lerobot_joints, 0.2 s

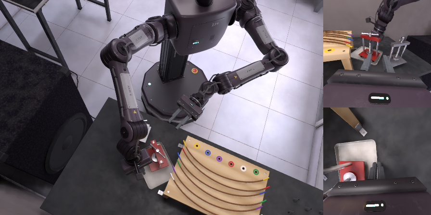R joints -50 130 27 67 -49 37 107, 613 -485 21, 30 13 -95, 10 -99 -11, 3. L joints 82 9 -93 97 -4 -24 -95, 484 -295 107, 41 -89 -18, -91 -42 1, 33. Torso joints 503. Camera 800 -546 1074, -38 21 -90, 36 93 7
{"right_j1.pos": -49.7, "right_j2.pos": 129.8, "right_j3.pos": 27.3, "right_j4.pos": 66.8, "right_j5.pos": -49.1, "right_j6.pos": 36.6, "right_j7.pos": 107.0, "right_grip.pos": 2, "left_j1.pos": 81.7, "left_j2.pos": 8.9, "left_j3.pos": -93.5, "left_j4.pos": 96.8, "left_j5.pos": -3.8, "left_j6.pos": -23.6, "left_j7.pos": -95.0, "left_grip.pos": 30, "t1.pos": 503.1}

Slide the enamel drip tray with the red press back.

{"right_j1.pos": -49.6, "right_j2.pos": 129.1, "right_j3.pos": 26.6, "right_j4.pos": 65.4, "right_j5.pos": -49.3, "right_j6.pos": 37.0, "right_j7.pos": 106.9, "right_grip.pos": 0, "left_j1.pos": 81.7, "left_j2.pos": 8.8, "left_j3.pos": -93.5, "left_j4.pos": 96.7, "left_j5.pos": -3.8, "left_j6.pos": -23.6, "left_j7.pos": -95.0, "left_grip.pos": 30, "t1.pos": 503.1}
